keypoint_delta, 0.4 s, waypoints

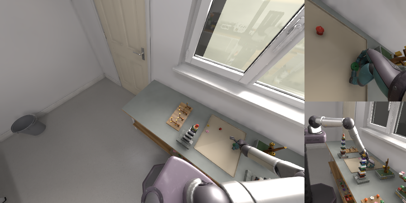R 710 933 220, 0 100 0, 78 0 62, 16, tips 17 25 106, 17 67 107, 6 43 74, -10 40 66, -21 39 60. Base. Camera 933, 0 80 60, 100 0 0

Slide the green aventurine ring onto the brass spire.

R500494500511501510486501490t501504499i501495498m500500497r500500496l501500497 B500500500
